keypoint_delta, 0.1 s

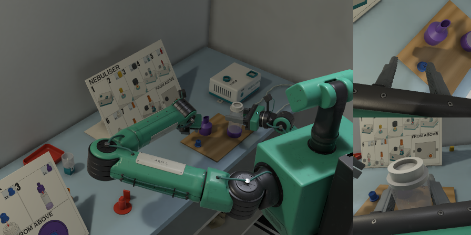R 233 1188 1603, -91 11 40, 40 0 92, 51. L 65 1192 1509, 12 81 58, 99 -6 -13, 50. Camera 2139, 1 60 80, 100 -2 0

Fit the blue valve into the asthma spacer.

R500502500503499509496500492 L528528500506495503508490515
